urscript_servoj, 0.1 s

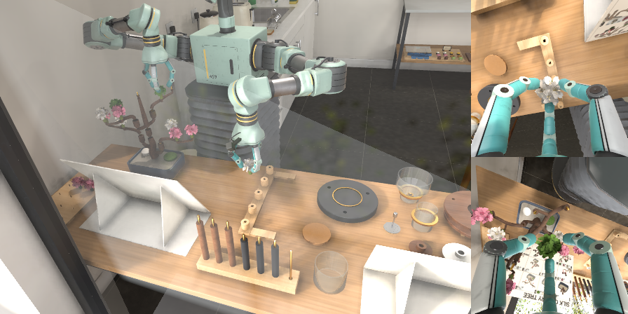R joints 113 34 -75 123 -107 128 142, 347 -126 1091, 4 -1 -100, 4 100 -1, 50, tips 0 -33 146, 29 17 147, -29 17 147. L joints 101 52 -94 95 -121 114 -61, 512 317 958, 0 -1 -100, 40 -91 1, 34, tips 0 25 146, 23 -12 146, -21 -12 146. Torso joints 303. Base. Camera 1267 715 1577, -71 -42 -57, -46 88 -8
servoj([1.9668, 0.5865, -1.3043, 2.1546, -1.8637, 2.2361, 2.4734]) # right
rq_move(164) # right
set_thumb([0.000, -0.033, 0.146]) # right
set_index([0.029, 0.017, 0.147]) # right
set_middle([-0.029, 0.017, 0.147]) # right
servoj([1.7654, 0.9068, -1.6447, 1.6616, -2.1041, 1.9972, -1.0595]) # left
rq_move(194) # left
set_thumb([0.000, 0.025, 0.146]) # left
set_index([0.023, -0.012, 0.146]) # left
set_middle([-0.021, -0.012, 0.146]) # left
set_torso([0.303])
set_base([0.000, 0.000, 0.0000])

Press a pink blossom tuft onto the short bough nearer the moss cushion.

servoj([2.0538, 0.6020, -1.3356, 2.0525, -1.8476, 2.2886, 2.3362]) # right
set_index([0.029, 0.016, 0.147]) # right
servoj([1.7649, 0.9059, -1.6449, 1.6607, -2.1040, 1.9971, -1.0597]) # left
rq_move(221) # left
set_thumb([0.001, 0.012, 0.141]) # left
set_index([0.008, 0.000, 0.139]) # left
set_middle([-0.011, -0.006, 0.142]) # left
set_base([0.000, 0.000, 0.0001])
